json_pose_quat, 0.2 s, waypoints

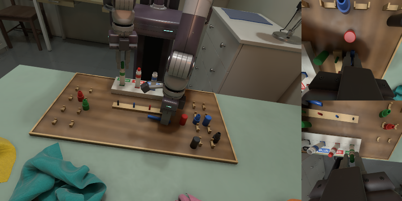R 378 -84 130, 0 0 -100, 33 -94 0, 21. L 521 109 22, 0 -1 -100, 99 -12 0, 11. Base. Camera 941 51 465, -75 -1 -66, -12 99 12
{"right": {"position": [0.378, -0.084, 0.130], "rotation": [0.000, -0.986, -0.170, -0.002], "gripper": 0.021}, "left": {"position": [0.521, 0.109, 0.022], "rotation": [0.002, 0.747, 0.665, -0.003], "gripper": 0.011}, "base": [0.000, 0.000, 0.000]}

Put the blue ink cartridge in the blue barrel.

{"right": {"position": [0.378, -0.084, 0.149], "rotation": [0.001, -0.986, -0.170, -0.002]}, "left": {"rotation": [0.003, 0.747, 0.665, -0.002], "gripper": 0.000}}
